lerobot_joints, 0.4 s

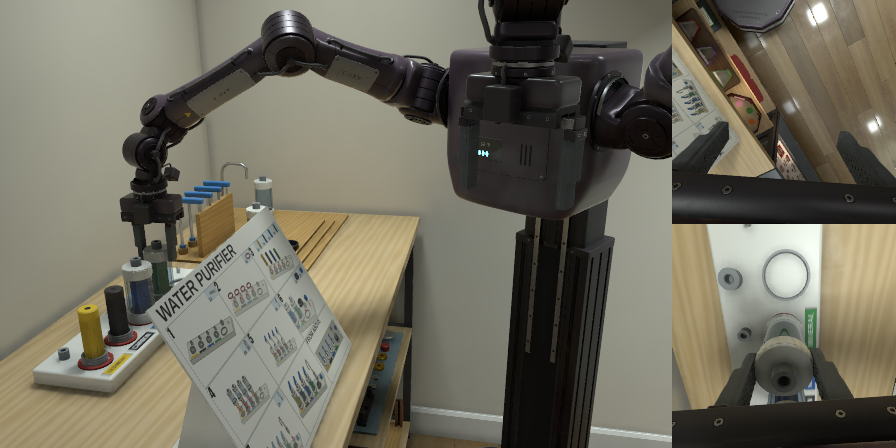R joints 115 16 136 67 46 41 143, 534 -527 915, 0 0 -100, -60 80 0, 52. L joints 158 29 -139 99 -78 53 140, 462 222 1178, 0 0 -100, 0 100 0, 110. Torso joints 709. Base. Camera 1057 584 1363, -64 -70 -32, -74 68 -2
{"right_j1.pos": 115.1, "right_j2.pos": 16.3, "right_j3.pos": 136.4, "right_j4.pos": 66.9, "right_j5.pos": 46.2, "right_j6.pos": 41.4, "right_j7.pos": 143.5, "right_grip.pos": 48, "left_j1.pos": 157.7, "left_j2.pos": 29.1, "left_j3.pos": -139.0, "left_j4.pos": 99.2, "left_j5.pos": -78.2, "left_j6.pos": 53.0, "left_j7.pos": 139.9, "left_grip.pos": 100, "t1.pos": 709.0, "forward.pos": 0.0, "left.pos": 0.0, "turn_left.pos": 0.0}

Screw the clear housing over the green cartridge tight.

{"right_j1.pos": 115.5, "right_j2.pos": 16.7, "right_j3.pos": 136.8, "right_j4.pos": 67.0, "right_j5.pos": 45.4, "right_j6.pos": 42.0, "right_j7.pos": 145.5, "right_grip.pos": 61, "left_j1.pos": 157.7, "left_j2.pos": 29.1, "left_j3.pos": -139.1, "left_j4.pos": 99.2, "left_j5.pos": -78.2, "left_j6.pos": 53.0, "left_j7.pos": 139.9, "left_grip.pos": 100, "t1.pos": 708.9, "forward.pos": 0.0, "left.pos": 0.0, "turn_left.pos": 0.0}
